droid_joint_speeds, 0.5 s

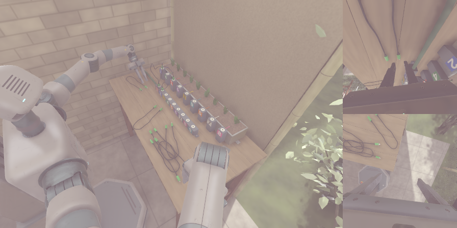R joints -4 115 15 124 -63 84 -143, 406 -444 260, 0 0 -100, 0 -100 0, 128. L joints 87 50 -100 37 -47 85 81, 710 513 63, 8 -55 -83, 99 14 0, 30. Torso joints 635. Base. Camera 219 -554 885, 40 56 -73, 81 -59 -1

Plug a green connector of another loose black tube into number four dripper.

[0.00, 0.00, 0.00, 0.00, 0.00, 0.00, 0.00, 0.00, -0.09, -0.05, 0.02, -0.09, 0.02, -0.02, -0.09, 0.76, 0.000, 0.000, 0.000, 0.000]
